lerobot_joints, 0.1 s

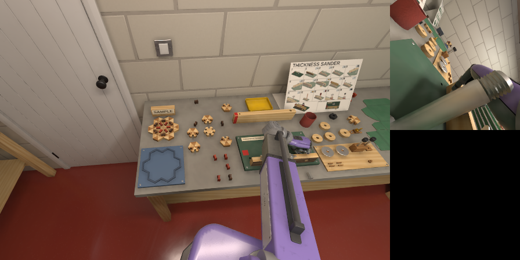R joints -3 72 121 -68 -83 86, 630 -165 47, -20 -52 -83, 32 -83 45, 0, tips 15 35 120, 16 63 122, 7 32 76, -8 28 69, -17 30 59. Torso joints 699. Base. Camera 26 196 831, 57 20 -80, 33 -94 0
{"j1.pos": -2.9, "j2.pos": 71.5, "j3.pos": 120.9, "j4.pos": -67.7, "j5.pos": -83.5, "j6.pos": 86.0, "grip.pos": 0, "thumb_x.pos": 15.2, "thumb_y.pos": 35.4, "thumb_z.pos": 120.2, "index_x.pos": 15.9, "index_y.pos": 63.0, "index_z.pos": 122.4, "middle_x.pos": 6.6, "middle_y.pos": 32.2, "middle_z.pos": 75.8, "ring_x.pos": -8.2, "ring_y.pos": 27.7, "ring_z.pos": 68.8, "little_x.pos": -16.6, "little_y.pos": 29.7, "little_z.pos": 59.2, "t1.pos": 699.1, "forward.pos": 0.0, "left.pos": 0.0, "turn_left.pos": 0.0}

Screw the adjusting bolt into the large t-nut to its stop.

{"j1.pos": -3.0, "j2.pos": 71.3, "j3.pos": 119.6, "j4.pos": -68.2, "j5.pos": -83.3, "j6.pos": 86.4, "grip.pos": 0, "thumb_x.pos": 16.3, "thumb_y.pos": 44.5, "thumb_z.pos": 117.4, "index_x.pos": 17.7, "index_y.pos": 48.9, "index_z.pos": 119.3, "middle_x.pos": 6.6, "middle_y.pos": 31.7, "middle_z.pos": 71.8, "ring_x.pos": -8.3, "ring_y.pos": 27.5, "ring_z.pos": 65.9, "little_x.pos": -15.9, "little_y.pos": 30.2, "little_z.pos": 58.8, "t1.pos": 699.1, "forward.pos": -0.2, "left.pos": 0.0, "turn_left.pos": 0.0}
